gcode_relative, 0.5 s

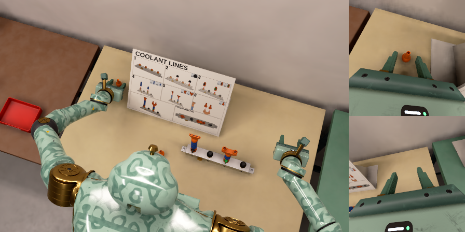R 475 -380 240, 77 2 -64, 3 -100 0, 53. L 589 372 25, 76 1 -65, 0 -100 -1, 49. Base. Camera -109 -152 1663, 36 13 -93, 32 -95 -1

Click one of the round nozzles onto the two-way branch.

T2 G91 G1 X4.7 Y-0.3 Z-4.5 A0.0 B0.0 C0.5 S8.8
